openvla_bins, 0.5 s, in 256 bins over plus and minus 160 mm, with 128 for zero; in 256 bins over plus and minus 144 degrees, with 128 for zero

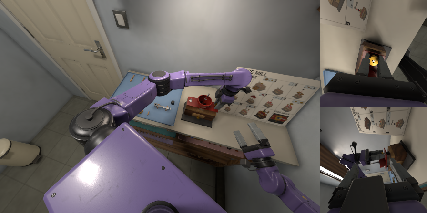R 395 109 502, -14 -84 53, 0 53 85, 94. L 336 -8 625, 1 53 85, -18 83 -52, 25. Base. Head 40 58. Camera 662, 0 -53 -85

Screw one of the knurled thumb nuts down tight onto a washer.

128 128 128 128 128 128 255 127 128 127 128 102 88 109 128 128 128 128 128
